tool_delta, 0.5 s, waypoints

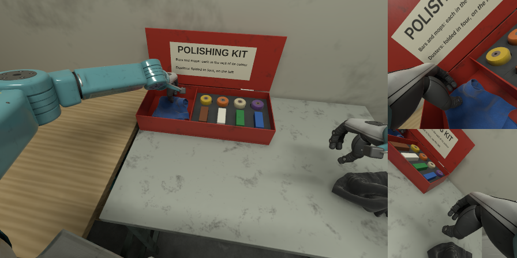R 372 404 276, 0 100 0, 9 0 100, 27, tips 15 26 125, 21 68 125, 4 68 125. L -83 477 593, 2 99 14, -15 14 -98, 26, tips 15 -26 124, 21 -67 126, 4 -67 126. Base. Head 20 49. Camera 1356, 0 75 66, 100 0 0

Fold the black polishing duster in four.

R500500500500500500499t500501500i500500500m500500500 L490533411488500502501t500500500i500500500m500499500 B500500500
